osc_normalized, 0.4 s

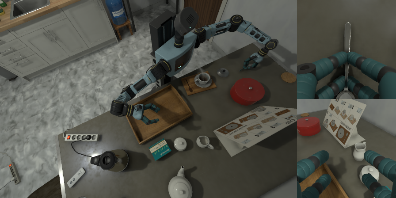R 325 -490 1066, 71 60 -37, 65 -76 1, 45, tips 19 -30 131, 19 31 131, -19 30 131, -19 -30 131. L 481 404 772, -12 -38 -92, -96 29 0, 0, tips 18 6 130, 19 -5 130, -19 -5 129, -19 4 129. Base. Camera 526 -613 1781, -39 20 -90, 67 73 -13

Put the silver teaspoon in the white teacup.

[0.000, 0.000, 0.000, 0.000, 0.000, 0.000, 0.20, 0.000, 0.000, 0.000, 0.000, 0.000, 0.000, 0.000, 0.000, 0.000, 0.000, 0.000, 0.000, -0.048, -0.067, 0.140, 0.001, 0.001, -0.082, 1.00, 0.000, 0.000, 0.000, 0.000, 0.000, 0.000, 0.000, 0.008, -0.002, 0.000, 0.000, 0.000, 0.000, 0.000, 0.000]
